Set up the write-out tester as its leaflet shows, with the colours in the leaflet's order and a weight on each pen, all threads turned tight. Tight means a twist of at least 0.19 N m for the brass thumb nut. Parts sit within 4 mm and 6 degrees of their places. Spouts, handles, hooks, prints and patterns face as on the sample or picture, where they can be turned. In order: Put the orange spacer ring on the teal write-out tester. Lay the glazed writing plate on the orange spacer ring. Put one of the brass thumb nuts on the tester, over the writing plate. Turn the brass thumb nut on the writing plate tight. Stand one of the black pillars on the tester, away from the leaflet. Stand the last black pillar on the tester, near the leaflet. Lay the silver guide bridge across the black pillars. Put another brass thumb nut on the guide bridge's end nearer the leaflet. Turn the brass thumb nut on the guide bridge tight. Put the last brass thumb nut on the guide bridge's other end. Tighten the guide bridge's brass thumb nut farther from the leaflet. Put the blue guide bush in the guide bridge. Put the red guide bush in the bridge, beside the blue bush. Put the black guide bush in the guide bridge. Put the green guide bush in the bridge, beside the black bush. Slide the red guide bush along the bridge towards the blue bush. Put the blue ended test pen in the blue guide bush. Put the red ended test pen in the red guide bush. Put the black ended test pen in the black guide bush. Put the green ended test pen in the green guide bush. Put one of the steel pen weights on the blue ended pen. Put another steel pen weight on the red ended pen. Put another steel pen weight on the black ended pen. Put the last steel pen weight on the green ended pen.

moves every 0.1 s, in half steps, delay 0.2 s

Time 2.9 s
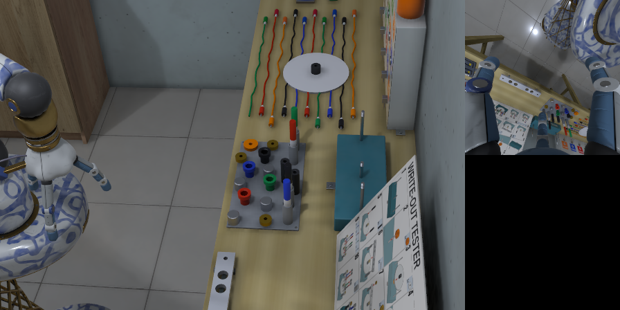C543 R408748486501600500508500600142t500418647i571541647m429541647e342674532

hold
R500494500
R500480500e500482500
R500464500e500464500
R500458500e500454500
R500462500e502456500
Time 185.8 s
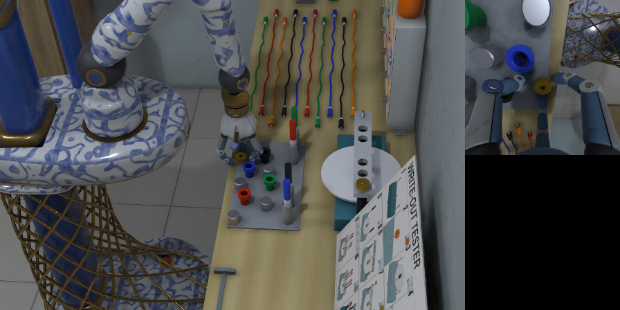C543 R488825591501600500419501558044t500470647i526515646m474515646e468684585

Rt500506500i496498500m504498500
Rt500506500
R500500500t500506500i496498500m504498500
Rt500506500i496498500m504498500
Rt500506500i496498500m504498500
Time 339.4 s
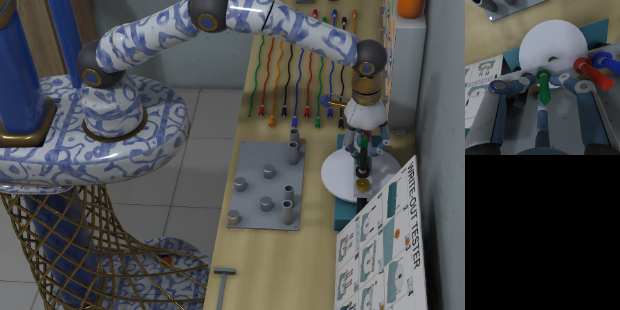C543 R558788553502600502580497559028t500478646i519511646m481511647e481703569

R500468500t500497500i503502500m497501500
R500446500t500493500i506504500m494503500
R496434501
R485442507
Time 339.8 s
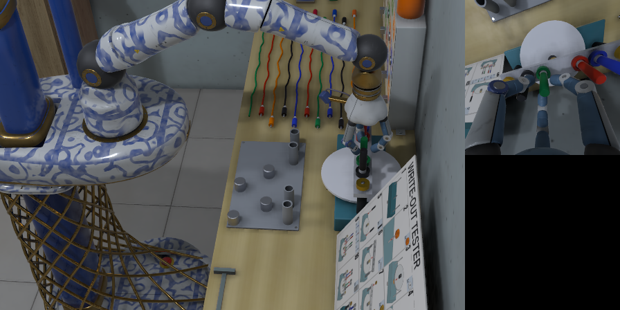C543 R558782553502600502580497559034t500475646i522512646m479512647e480701569

R468462515498500502500
R446494524
R429522531
R420542537500502500500
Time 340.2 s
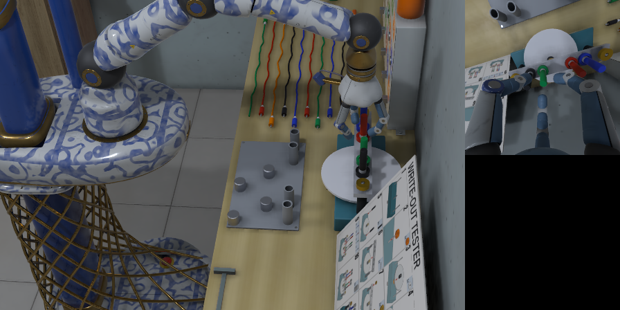C543 R552774556502600501580498559042t500471646i525515646m475514647e474692572

R418556538
R420564537
R420566537500500502500
R420566537
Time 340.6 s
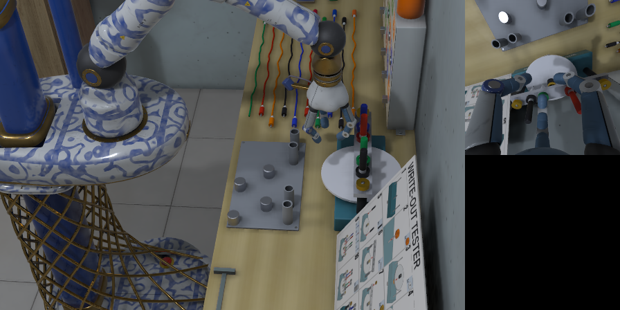C543 R535785563502600500581498559042t500471646i525515646m475514647e464682575

R422566535498500502500
R423568535
R427566534500502502500
R435562530
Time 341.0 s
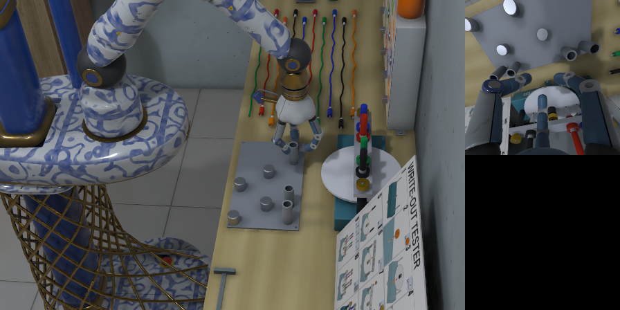C543 R518800571501600500581499559042t500471646i525515646m475514647e461679578

R446556524
R461548518
R474538512
R487528505
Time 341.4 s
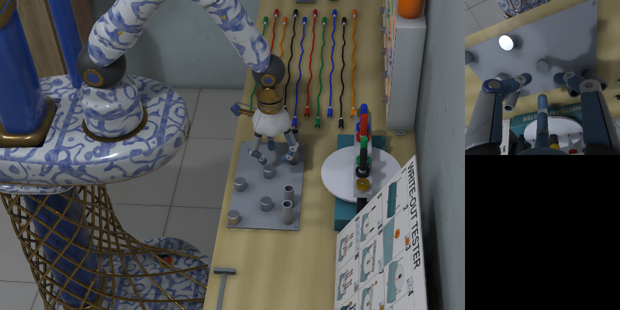C543 R506813576501600500582499558042t500471646i525515646m475514647e463681579

R496520501
R500512500
R500506500
hold
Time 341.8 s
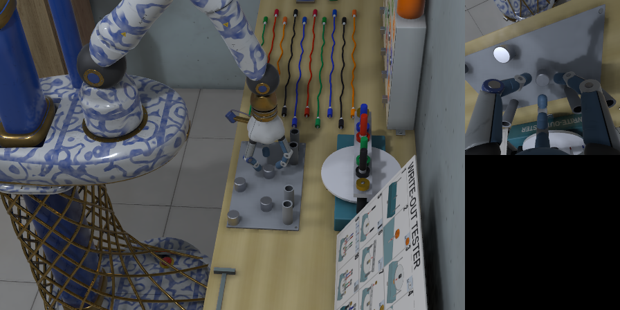C543 R504818577501600500582499558042t500471646i525515646m475514647e466683579

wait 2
R500502500498500500500
R502506500
R502510500
R500510500
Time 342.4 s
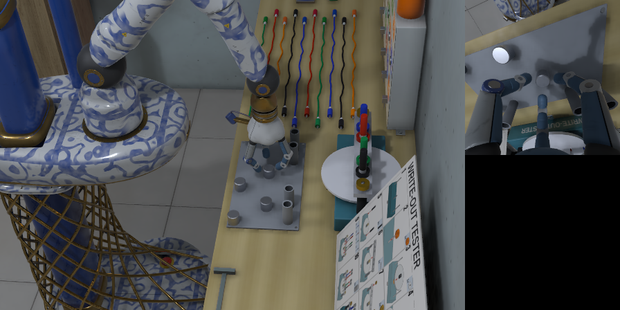C543 R504818577501600499582500558042t500471646i525515646m475514647e467684580

R500510500
R500510500
R500510500
R500508500
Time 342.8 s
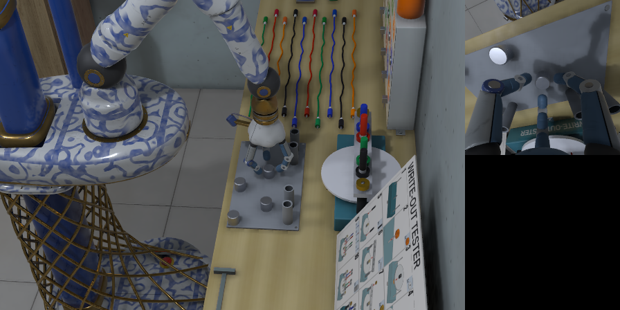C543 R505820577501600499582500558042t500471646i525515646m475514647e469685580

R500510500
R500510498
R500510498
R500508500
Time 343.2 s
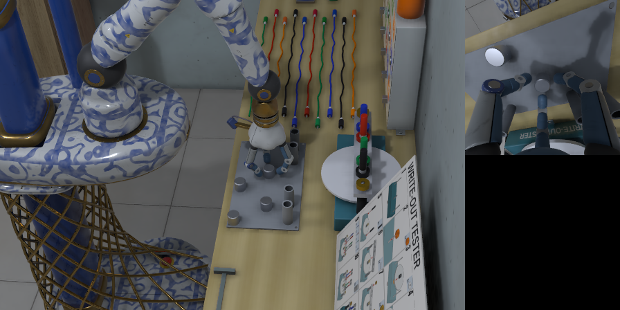C543 R505823577500600499582500558042t500471646i525515646m475514647e470687580

R500506500
R500504500
hold
hold
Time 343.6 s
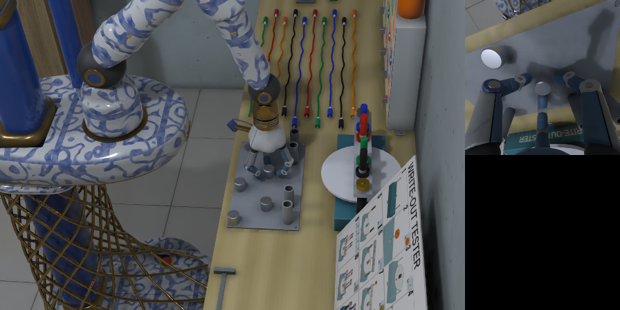C543 R505824577501600499582500558042t500471646i525515646m475514647e471688580

Rt500505500i496498500m504498500
hold
Rt500505500i496498500m504498500
Rt500505500i496498500m504497500
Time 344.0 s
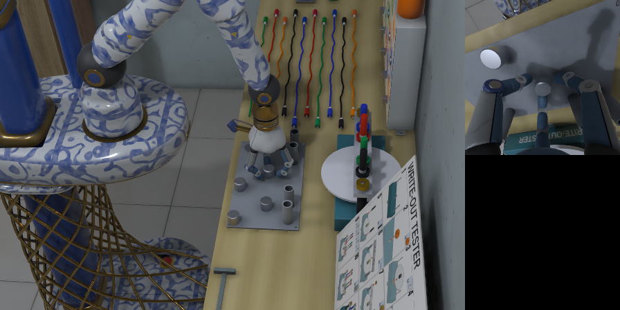C543 R505824577501600499582500558036t500475646i523514646m478513647e471688580

Rt500505500i496498500m504497500
Rt500505500i496498500m504497500
Rt500505500i496497500m505498500
Rt500501500i500499500m501500500
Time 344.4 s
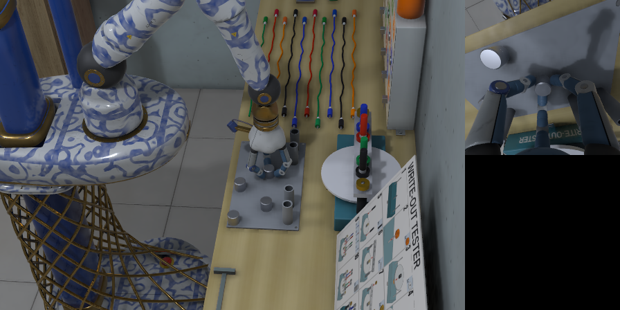C543 R505824577501600499582500558026t500480647i519511646m481510647e471688580

Rt500504498i495497498m506496497
Rt500508496i489494495m511493494
Rt500511494i486492492m514491492
Rt500510495i487492493
hold
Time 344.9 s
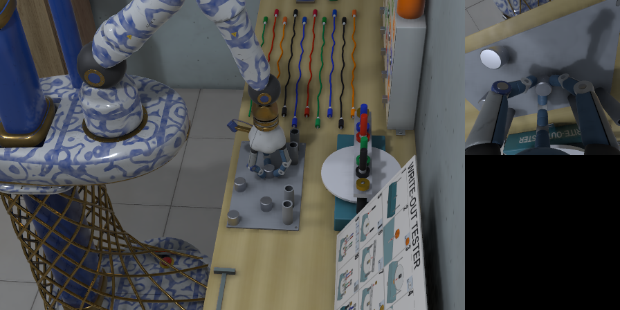C543 R505824577501600499582500558023t500482646i518510646m483510647e471688580

Ri488493494
Rt500507497i491496496m509495496
hold
hold
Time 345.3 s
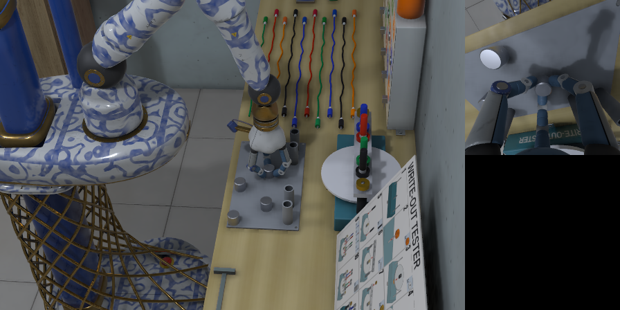C543 R505825577501600499582500558023t500482646i518510646m483510646e471688580

hold
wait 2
R502484500
R506468501
R525448503500498500500
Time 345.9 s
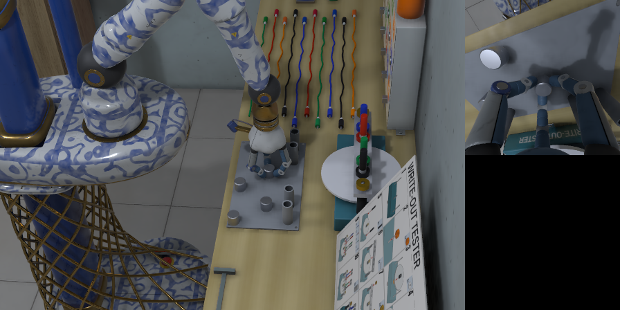C543 R505824577501600499582500558023t500482646i517511646m483510646e471687580

R546430505i491494496m510494495
R564420505t500508497i489494495m511493494
R573420505500498500500t500509496i488493494m513492493
R577422506i487493493
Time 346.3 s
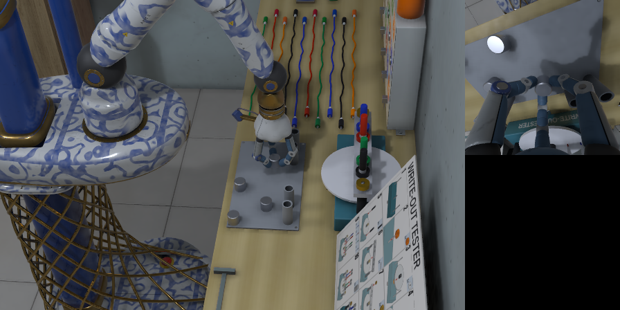C543 R512812578501600499581500559023t500482646i518510646m483510646e465682581

R579424508500498500500t500510495
R581426507500496500500t500510496i487493494
R583426507
R583426507
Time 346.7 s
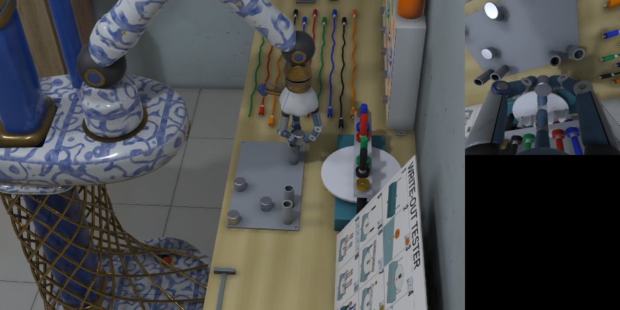C543 R528795579500600499580500560023t500482646i517510646m483509646e465682582

R581428507502498498500
R581432505
R577440506500498500500
R569454506
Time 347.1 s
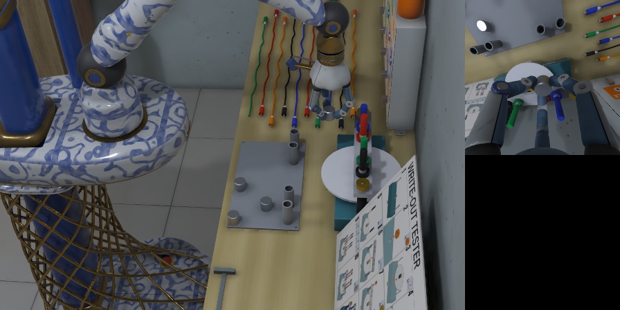C543 R546779581500600500579500561023t500482646i517510646m483509646e471687583

R560468506500498498500
R544492503
R529514502
R515520501
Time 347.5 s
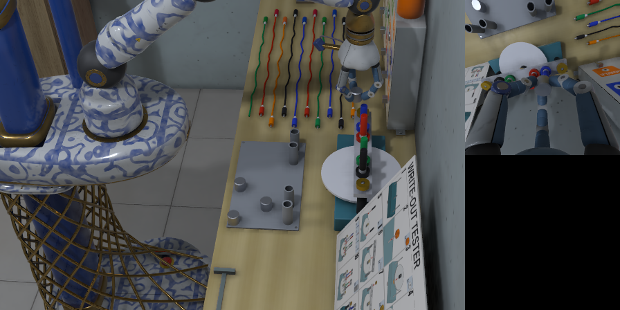C543 R560770582500600500578500562023t500482646i517510646m483509646e480697584

R504518499
R498510498
R500504500
R500502500
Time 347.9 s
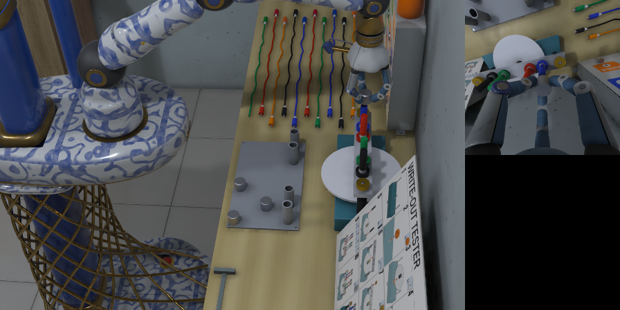C543 R562774582500600500578500562023t500482646i517510646m483509646e482699583

hold
hold
R500498500
hold
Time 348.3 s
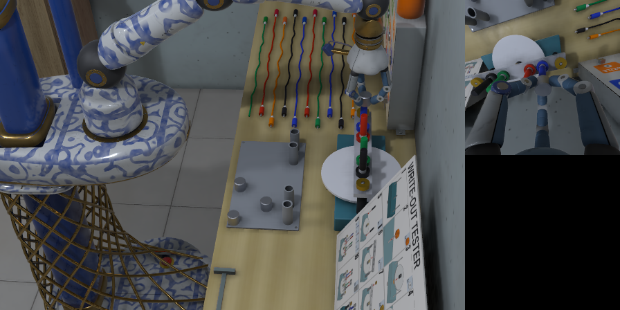C543 R562775582501600500578500562023t500482646i517510646m483509646e482699583

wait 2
R498500498
R498502498
R498504498
R498508500
R500508500
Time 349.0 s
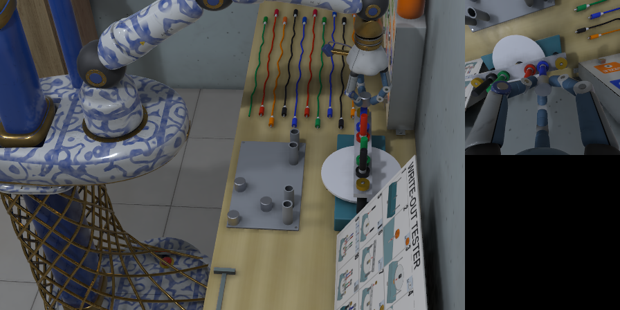C543 R562775582501600500578500562023t500482646i517510646m483509646e482699583

R500508500
R500508500
R500508500
R500508500
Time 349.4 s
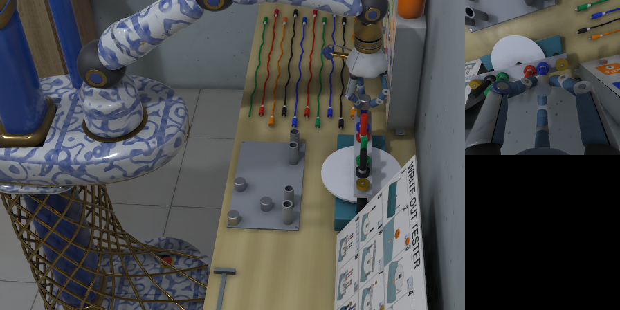C543 R562778582501600500578500562023t500482646i517510646m483509646e482700583

R498510500
R498510500
R498508500
hold
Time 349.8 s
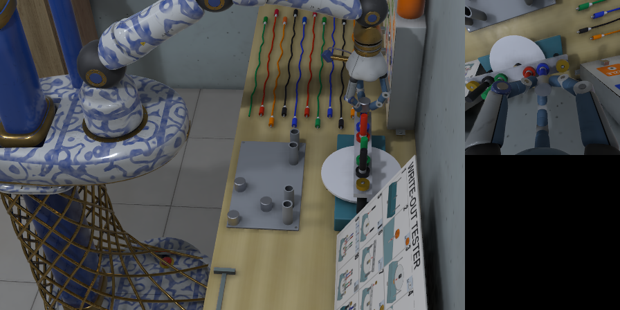C543 R562780582501600500578500562023t500482646i517510646m483509646e482700583

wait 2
Rt500505498i493496497m506496497
Rt500499500i499500500m501500500
Ri501500500m499500500
Rt500499500i501501500m499501500
Rt500498500i502501500m498501500
Rt500497500i502501500m498501500
Rt500494500i505503500m496503500
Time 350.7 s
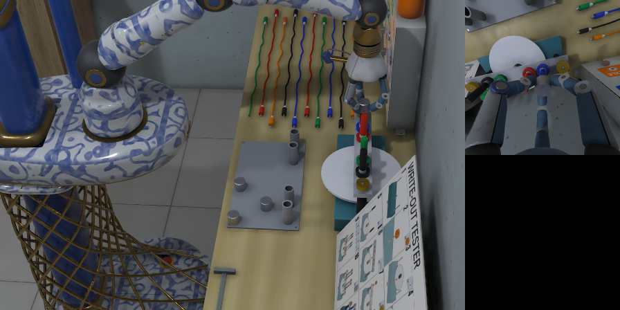C543 R562780582501600500578500562027t500480646i519511646m481510646e482700583

Ri503502500
hold
Ri501500500
hold
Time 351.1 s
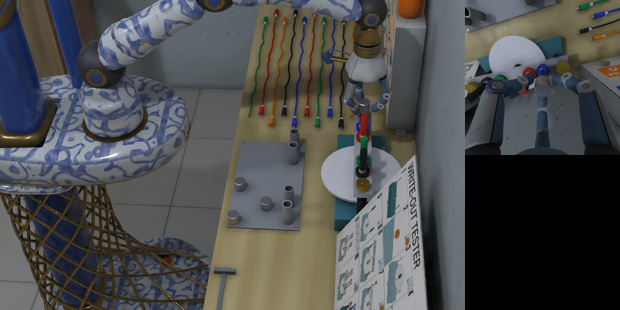C543 R562780582501600500578500562036t500474647i523513646m478513646e482700583

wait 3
R500486500
R498470500t500497500i502501500m498501500
R492454500
R483448497500496500500t500498500
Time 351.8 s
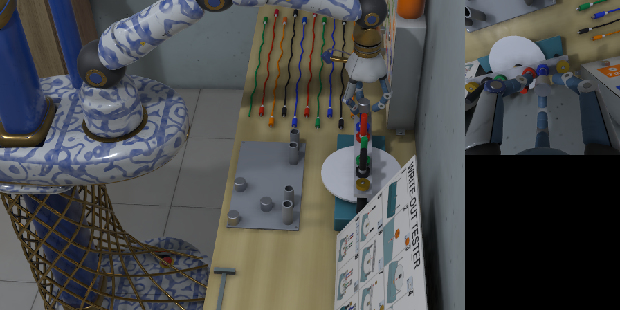C543 R562778582501600500578500562038t500473646i523513646m477513647e481699583

R461462492500494500500
R438486487500494500500
R419514484500494502500
R408534482500492502500
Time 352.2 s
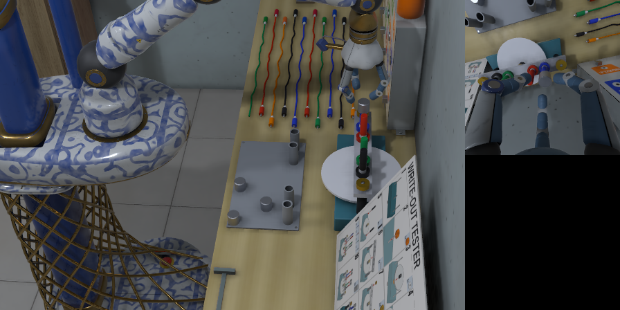C543 R556770581501600499576499564042t500471647i525514646m475514647e474690582

R406548483500492502500
R408552482500490500500
R410556482500490502500
R410558482500492502500
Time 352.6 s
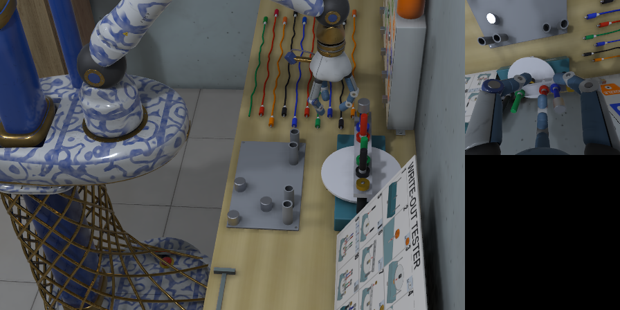C543 R537778577501600500573499569042t500471647i525514646m475514647e462680581

R411558484500492502500
R411558484500490502500
R413558484500490502500
R413558484500492500500
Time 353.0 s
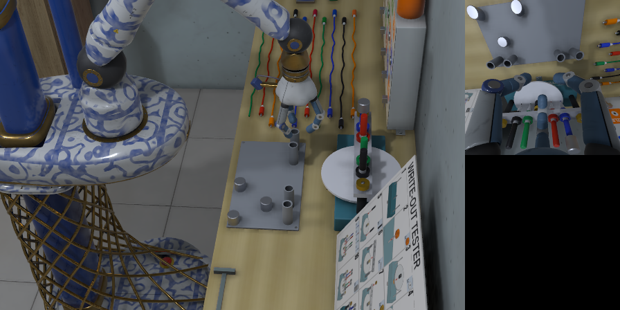C543 R518791573501600500568499574042t500471647i525514646m475514647e455676579

R415560483498492500500
R417558485498492500500
R428554487500492502500
R438548488500494502500
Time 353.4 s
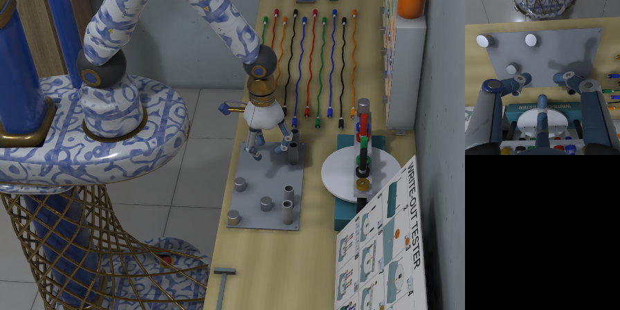C543 R499804570501600499563500578042t500471647i525514646m475514647e453675576

R455540491500494502500
R472534494500496500500
R485526497
R496518499
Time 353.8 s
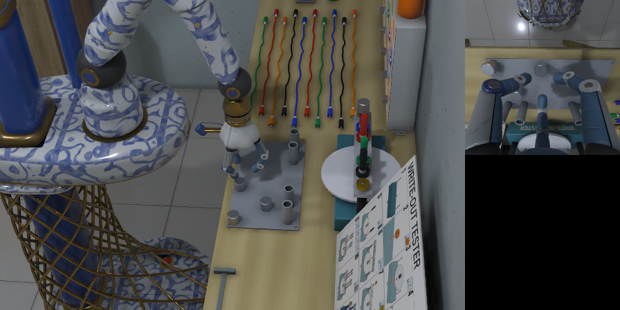C543 R488814567501600500559500581042t500471647i525514646m475514647e456677573

R500512500
hold
R500502500
hold
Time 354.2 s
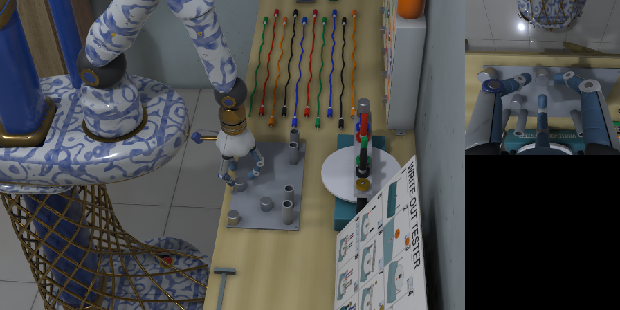C543 R486818567501600500559500581042t500471647i525514646m475514647e458679572

hold
hold
R500502500
R502506500
R502508500
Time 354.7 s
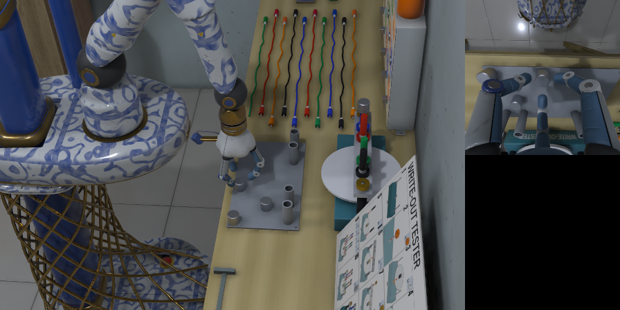C543 R486818567501600500559500581042t500471647i525514646m475514647e458679572

R502510500
R500510498
R500508498
R500508500
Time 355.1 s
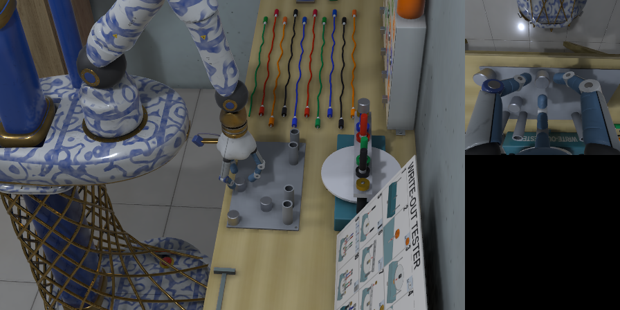C543 R487820567501600500559500581042t500471647i525514646m475514647e460681572

R500510500
R500510500
R500510500
R500510500
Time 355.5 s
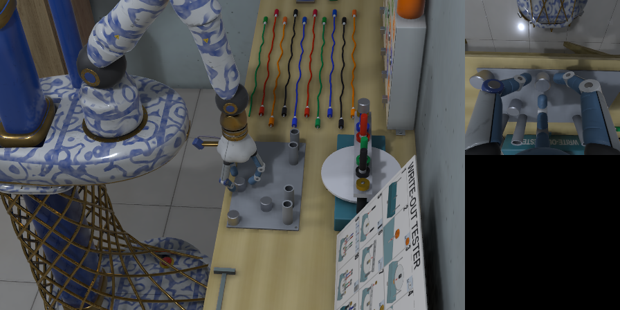C543 R487822567501600500559500581042t500471647i525514646m475514647e462682571

R500510500
R500506500
hold
hold
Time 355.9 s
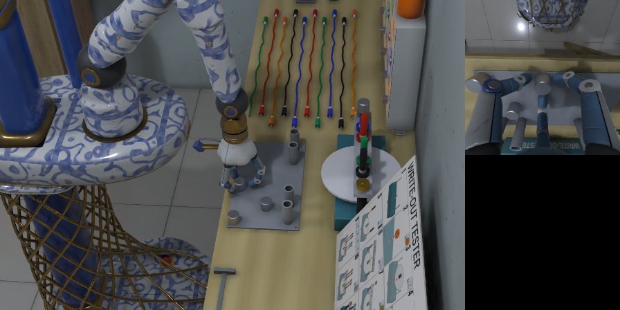C543 R487824567501600500559500581042t500471647i525514646m475514647e464684571

Rt500505500i496498500m504498500
hold
Rt500505500i496498500m504498500
R500500500t500505500i496498500m504497500
Rt500505500i496498500m504497500
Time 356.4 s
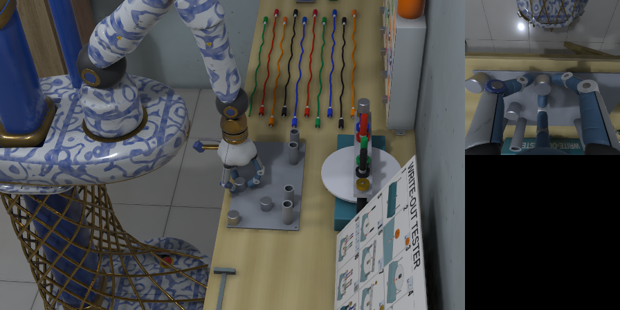C543 R487824567501600500559500581034t500476646i522513646m479513647e464684571

Rt500505500i496498500m504497500
Rt500505500i496498500m505498500
Rt500501500i499499500m501500500
Rt500504498i494496497m506496497
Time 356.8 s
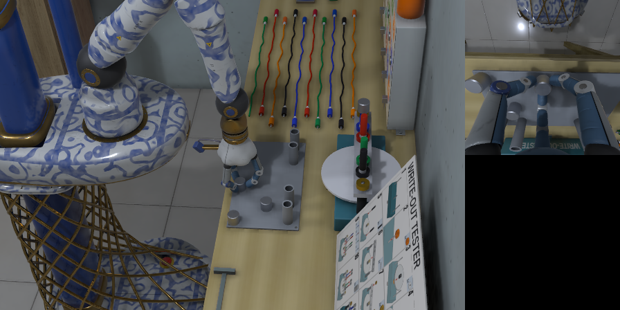C543 R487824567501600500559500581025t500481647i518511647m482510647e464684571

Rt500508496i489493494m511493494
Rt500511494i486492492m514492492
Rt500510495i487492493
hold
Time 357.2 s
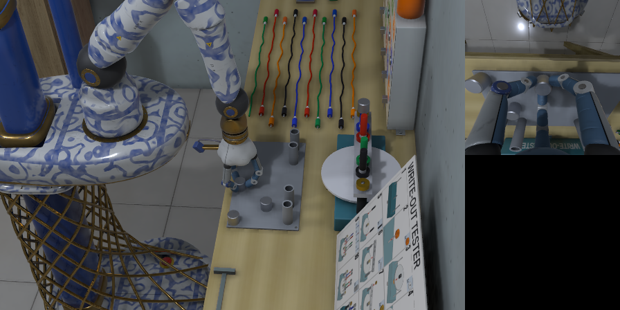C543 R487824567501600500559500581023t500482646i517510646m483509646e464684571

hold
hold
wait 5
R504488501500498500500
R511474502
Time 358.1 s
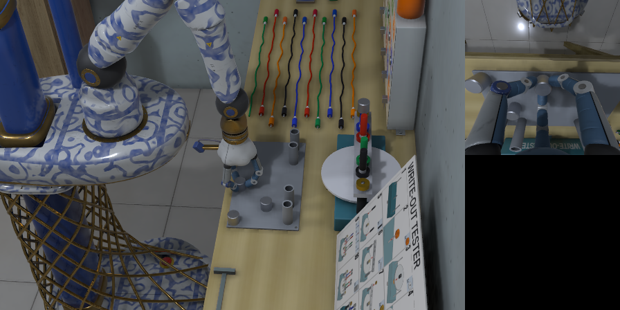C543 R487824567501600500559500581022t500482646i517510646m483509646e464684571

R531458502500494500500
R554448503500490500500
R573440505500486500500e482484514
R583436507500484500500
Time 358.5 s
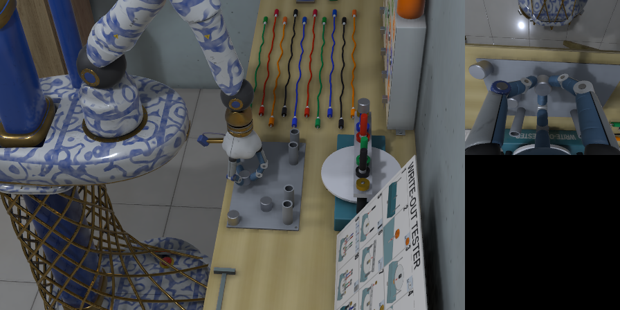C543 R493816567501600500555500584022t500481646i517510646m483509646e459680572

R588434508500484500500
R587434506500484500500
R589436506500484500500
R589436506500486500500
